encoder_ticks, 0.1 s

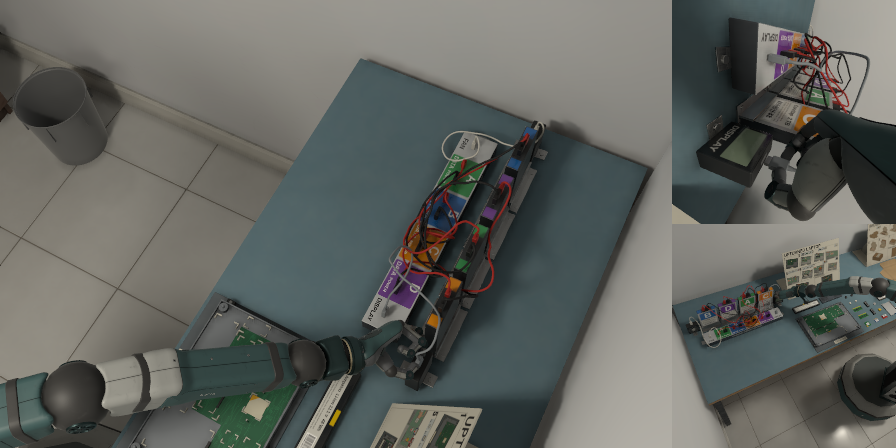R joints -6 85 38 -9 -68, 922 63 88, 70 -49 -52, 59 81 3, 4, tips 19 32 107, 18 59 108, 6 44 65. Torso joints 689. Base. Camera 795 -310 1431, 2 45 -89, 98 -18 -7
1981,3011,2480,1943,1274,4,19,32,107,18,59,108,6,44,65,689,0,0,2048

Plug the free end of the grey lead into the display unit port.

1981,3014,2477,1944,1274,0,19,37,105,19,54,106,6,44,65,689,0,0,2048
